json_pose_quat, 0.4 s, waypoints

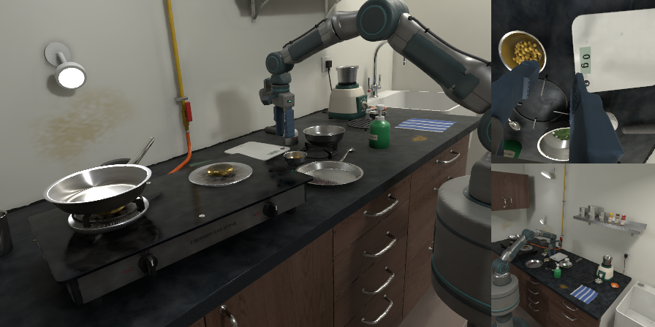R 735 -5 102, 7 -2 -100, 95 -32 7, 50. Base. Camera -131 975 435, 70 -64 -32, -69 -72 -9
{"arm": {"position": [0.735, -0.005, 0.102], "rotation": [0.028, 0.811, 0.583, 0.024], "gripper": 0.050}, "base": [0.000, 0.000, 0.000]}

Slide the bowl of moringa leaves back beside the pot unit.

{"arm": {"position": [0.765, -0.127, 0.092], "rotation": [0.025, 0.817, 0.576, 0.020]}}
